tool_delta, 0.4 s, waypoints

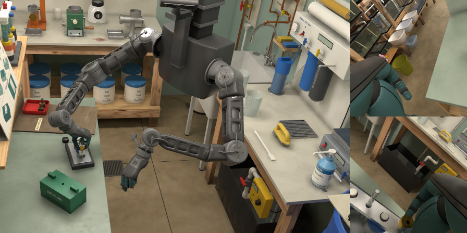R -299 1225 1545, 0 100 0, 89 0 46, 9, tips 15 31 124, 15 63 125, 7 45 63, -10 43 56. L -50 1154 1233, 0 100 -1, 54 1 84, 16, tips 15 -25 124, 15 -69 126, 7 -43 74, -10 -40 66. Base. Camera 1342, 6 54 84, 99 -12 0

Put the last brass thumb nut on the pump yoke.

R500500509500500500491t501516495i502485495m500500500r500500500 L500500500500500500499t500500500i500500500m499500500r500500500 B500500500
